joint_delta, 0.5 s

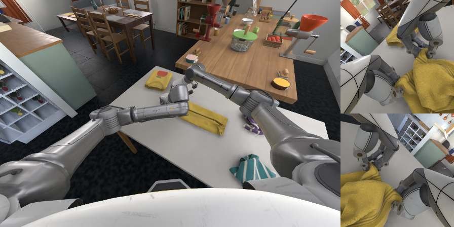R joints 54 36 -51 81 82 -62 -33, 709 -103 837, 0 0 -100, 24 97 0, 0, tips 18 46 132, 25 62 135, 7 61 134, -11 58 131. L joints 57 13 -72 94 24 -111 115, 613 -37 838, 0 0 -100, -81 -58 0, 0, tips 18 -47 132, 25 -61 135, 7 -62 135, -11 -58 131. Torso joints 721. Base. Camera 132 -8 1412, 60 -5 -80, -9 -100 0

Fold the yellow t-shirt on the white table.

R520555536589518474566500t501514494i498488496m500494498r500499500 L625535463578642446577500t501486495i498511496m500505498r500501500 B500500500
